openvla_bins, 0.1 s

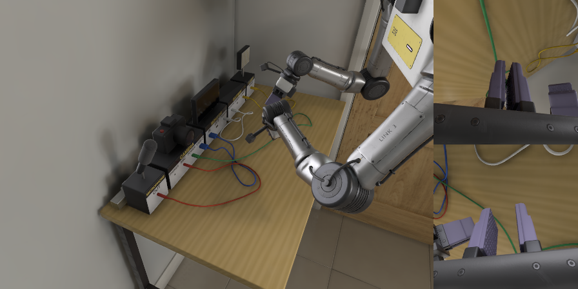R 207 -157 1132, -50 76 41, 25 -33 91, 26. L 202 -53 1078, 10 23 97, -38 -89 25, 6. Base. Camera 1493, -2 -78 -62

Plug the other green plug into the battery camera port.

130 132 125 125 124 128 72 126 126 130 138 130 137 0 128 128 128
